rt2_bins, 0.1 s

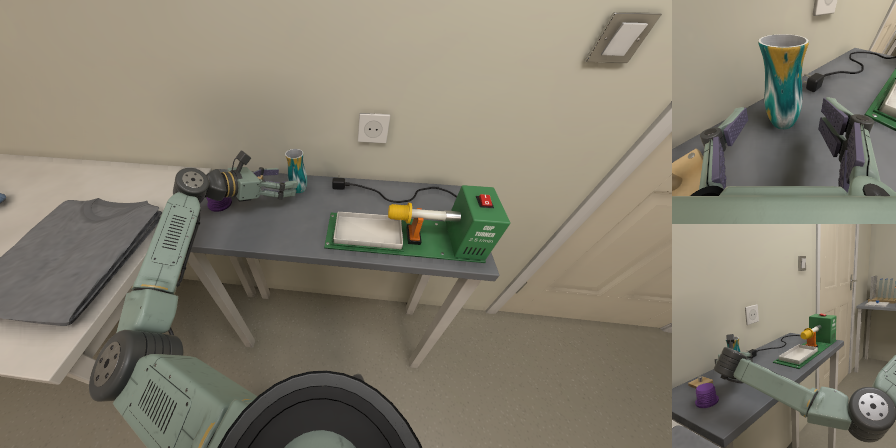R 876 54 57, 47 -81 -34, -86 -50 0, 91. Base. Head -8 46. Camera 236 -11 523, 69 -10 -72, -14 -99 0

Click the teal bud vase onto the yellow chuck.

0 132 121 125 128 128 128 61 128 128 128 128 128
